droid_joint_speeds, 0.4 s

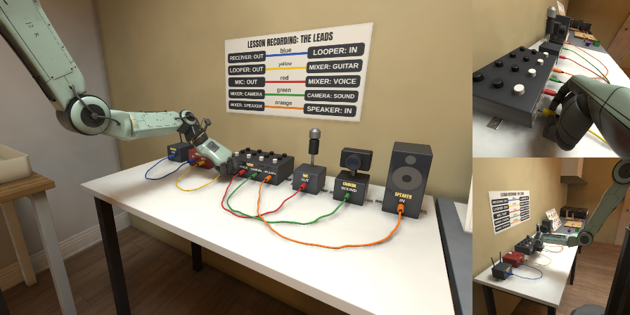R joints 18 16 70 -37 -69 109, 609 -285 22, 40 -7 -91, -32 -94 -7, 3, tips 21 39 129, 25 68 132, 8 55 75, -14 52 67. Torso joints 742. Base. Camera -259 -622 375, 90 31 -30, 32 -95 -1

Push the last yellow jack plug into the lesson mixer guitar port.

[0.00, -0.07, 0.09, 0.00, -0.02, -0.01, 0.90, -0.001, -0.014, 0.000, -0.001, 0.017, -0.002, 0.000, 0.000, 0.000, 0.000, 0.000, 0.000, 0.000, 0.000, 0.000, 0.000]
